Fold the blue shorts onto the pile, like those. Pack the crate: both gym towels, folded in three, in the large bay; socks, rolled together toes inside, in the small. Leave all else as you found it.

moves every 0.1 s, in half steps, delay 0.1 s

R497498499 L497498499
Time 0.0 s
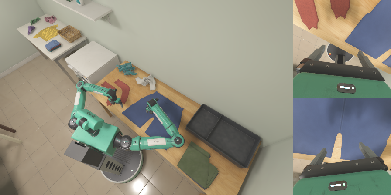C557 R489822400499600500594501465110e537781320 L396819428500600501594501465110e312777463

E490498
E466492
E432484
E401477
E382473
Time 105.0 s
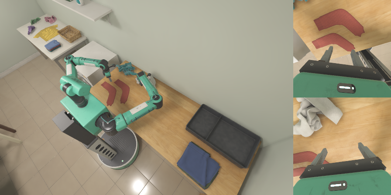C557 R470814482508599508571500430105e499745391 L378787493500600500533500405061e288736514

R495526568503492498500
R496514541503496498500
R498502511
hold
hold
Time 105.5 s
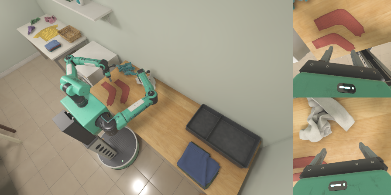C557 R469820496509599510575500434110e490749402 L378787493500600500533500405061e288736514

hold
hold
R513514501500486500487
R524530503502472499475
R530538502502468499500
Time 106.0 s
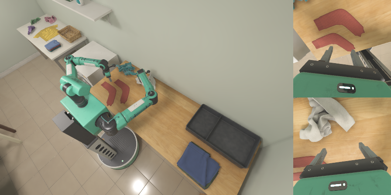C557 R470821497509599511578500437100e490750402 L378787493500600500533500405061e288736514

R531536504503468501488
R529536505503468501500
R527536504502468499487
R527536504502468499500
R529536505502468499488
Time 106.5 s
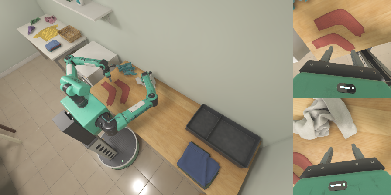C557 R478831499505599515593500464060e490756400 L378787493500600500533500405061e288736514

R529536505502470499500
R527538504503468501487
R524532503503470501500
R516518502502482499500
hold
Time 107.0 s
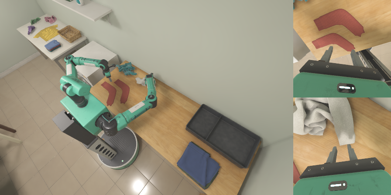C557 R485842501501599517600500493035e488762401 L378787493500600500533500405061e288736514

hold
hold
R502498496
hold
R501498497
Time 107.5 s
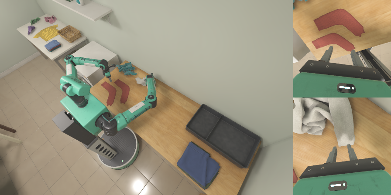C557 R486842501501598517600500495035e488763401 L378787493500600500533500405061e288736514

R503518501500508500500
R509554506500522500500
R511560505500522500500
R506532501500512500500 L501498497
R501504497
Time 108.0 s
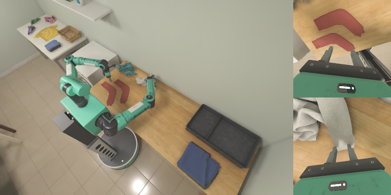C557 R488851503503599517599500484035e483768404 L378787493500600500533500405061e288736514

hold
hold
hold
R499504498
R499510498
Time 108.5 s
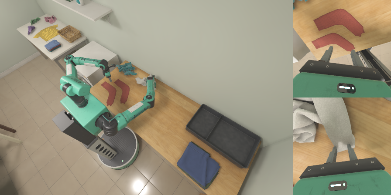C557 R488852503503599517598500482035e483768404 L378787493500600500533500405061e288736514

R499514496
R501512494
R501514494
R499520496
R501520494501500502494
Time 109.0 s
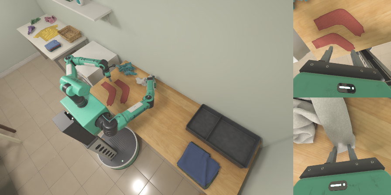C557 R488854503503598517598500483035e482770405 L378787493500600500533500405061e288736514

hold
R501520494498500501500
hold
R499520496498500501495
R501520494
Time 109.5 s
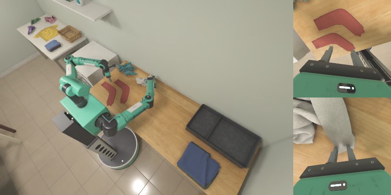C557 R488854503504598517598499482030e481770405 L378787493500600500533500405061e288736514

hold
hold
R501520494501500502494
hold
hold
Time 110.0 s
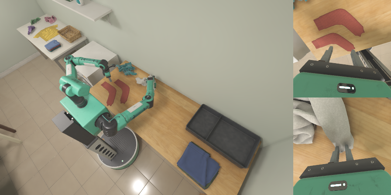C557 R488854503504598517598500482020e481770405 L378787493500600500533500405061e288736514

hold
R500520493498500501495
hold
R500520493
hold
R500520493501500502494
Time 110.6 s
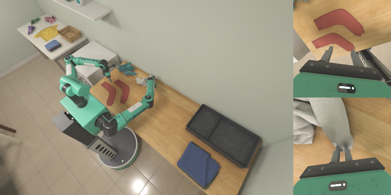C557 R489854503504598517598499482016e481770405 L378787493500600500533500405061e288736514

hold
R500520493
hold
R500520493498500501497
R502520492
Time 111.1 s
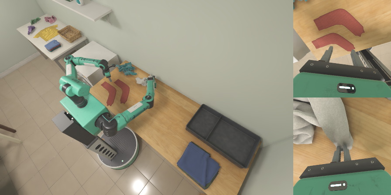C557 R489854503504598518598500482007e482770405 L378787493500600500533500405061e288736514

hold
hold
hold
R503520493
hold
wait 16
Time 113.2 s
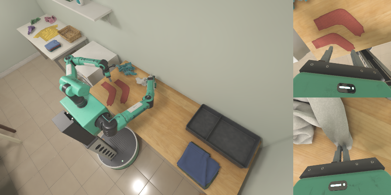C557 R489854503503598517598500482007e482770405 L378787493500600500533500405061e289736514

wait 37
R505502489498502501500
R506482487497506502500
R504464488496506501500
R501452487496508501500
R503460476497518502500
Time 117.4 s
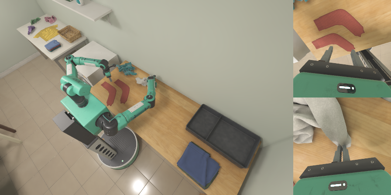C557 R490849501503599514598500478006e484767404 L379787493500600500533500405061e288736514

R507470464497530502500e525478479
R510476460498534501500e528476474
R510476460499534503500
R510474460498534504500
R509474458497534502500
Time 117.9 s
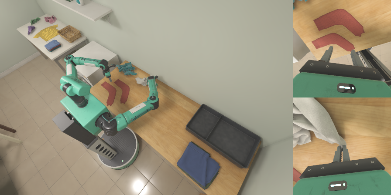C557 R492842492505599511588501452006e492760397 L379787493500600500533500405061e288736514

R509476458498536501500
R509476458498536501500
R510476460497534502500
R508476461498534504500
R506484462498532504500
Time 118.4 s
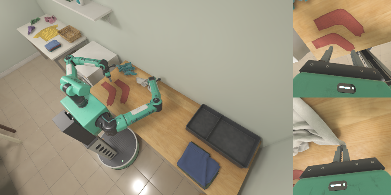C557 R494836482506600507567501426006e499756388 L378787493500600500533500405061e288736514

R505492463498530504500
R501494466498530504500
R501494466498530504500
R501496466499530503500
R501496466499532503500
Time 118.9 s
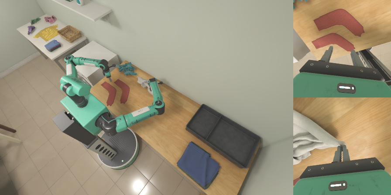C557 R495834472504600504542502409006e503754381 L378787493500600500533500405061e288736514

R501494466498530504500
R501494466497530502500
R501494466497530502500
R501494466498530504500
R502494467498530504500
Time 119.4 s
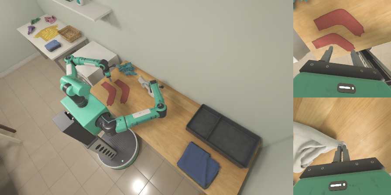C557 R496833464502600501514501401006e507753374 L379787493500600500533500405061e288736514

R502496467498528504500
R500496478499518503500
hold
R499498498
hold
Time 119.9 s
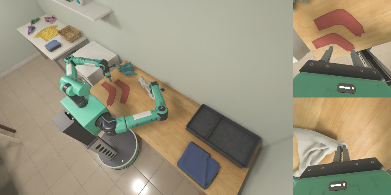C557 R496832459500600500498500400006e509753368 L379787493500600500533500405061e288736514

hold
hold
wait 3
R495498467
R493498438500498500500
R491498425502496499500
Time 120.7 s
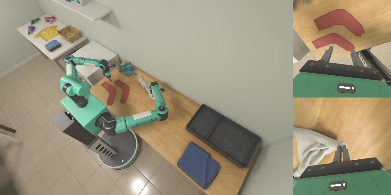C557 R496832456500600500498500400006e509753366 L379787493500600500533500405061e288736514

R489496426e515486442
R490498427500498500500e511488445
R492498429498498501500
R489498428498498501500
R489498428500496500500
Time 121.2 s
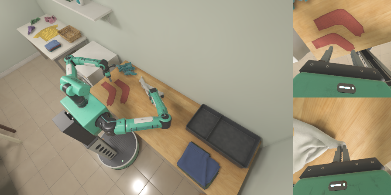C557 R493832436500600501501501400006e513750348 L379787493500600500533500405061e288736514

R490498427
R489498426498498501500
R489498428498498501500
R489498428500496500500
R489498428
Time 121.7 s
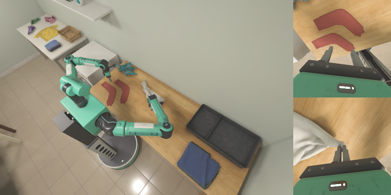C557 R491832417500600500503500400006e514749330 L379787493500600500533500405061e288736514

R489498426499498498500
R490498427499498498500
R490498434498496501500
R492498459
hold
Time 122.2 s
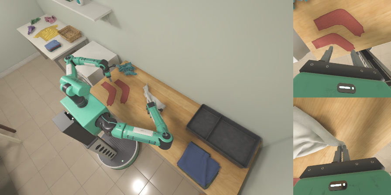C557 R488832398500600500506500400006e511748312 L379787493500600500533500405061e288736514

R499500498
hold
hold
hold
hold
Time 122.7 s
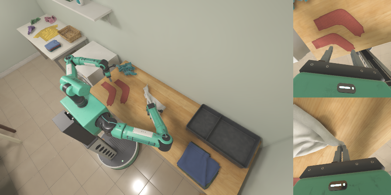C557 R488832396500600500507500400006e511748310 L379787493500600500533500405061e288736514

hold
R498498501
R497498502 B500499500
R495498503 B500498500
R495498503 B499496500
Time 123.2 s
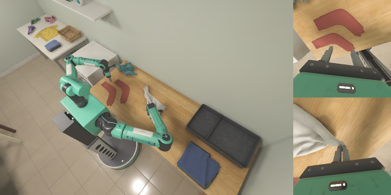C557 R488832396500600500507500400006e511748310 L379787493500600500533500405061e288736514

R493498504e504496514 B499495500
R492498505 B499495500
R491498508 B499494500
R489500509 B499493500
R489500512 B499492500
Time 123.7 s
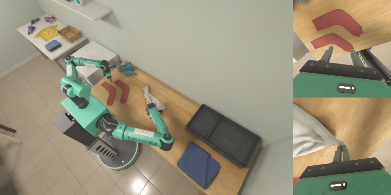C557 R488832396500600500507500400006e513748311 L381787490500600500533500405061e290736512

R487498513 B499491500
R487498513 B498490500
R485498514 B498489500
R484498515 B498488500
R483498518 B498487500
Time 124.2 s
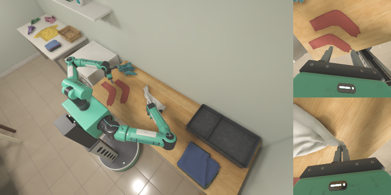C557 R488832396500600500507500400006e518749312 L384787486500600500533500405061e293736508

R483500521 B498487500
R482498519 B498487500
R480498520502500499500 B498486500
R480498520 B498485500
R478498522 B497485500
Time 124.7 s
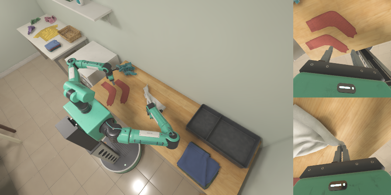C557 R488832396500600500507500400006e523750314 L389787480500600500533500405061e298736502

R481500522e503502537 B497485500
R478498524e501500542 B498484500
R478498524 B498483500
R479500523 B497483500
R479498523 B497483500
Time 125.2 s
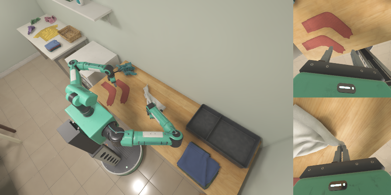C557 R488832396500600500507500400006e529751317 L395787474500600500533500405061e304736496

R478498524 B497483500
R476498525 B497483500
R478498524 B498484500
R478498524 B498484500
R479500526 B497483500
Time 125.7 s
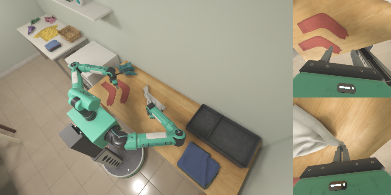C557 R488832396500600500507500400006e535753319 L400787466500600500533500405061e310736488

R479498523 B497483500
R478498521 B497484501
R478498521 B498484500
R479498523 B498484500
R481500522501500502500 B498485500
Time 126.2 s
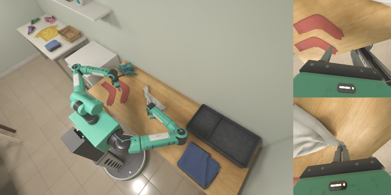C557 R488832396500600500507500400006e539754322 L406787459500600500533500405061e315736481

R482500519e494500528 B497486500
R480498520 B497486500
R480496518 B498486500
R482498517 B498487500
R485500517 B498488500
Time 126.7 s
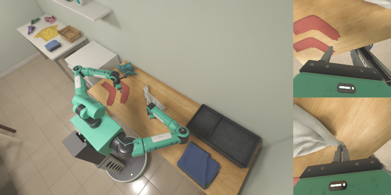C557 R488832396500600500507500400006e543755323 L411787453500600500533500406061e320736475

R485500517 B498489500
R485498514 B499489500
R485498514 B499490500
R489498512 B498491500
R489498509 B498492500
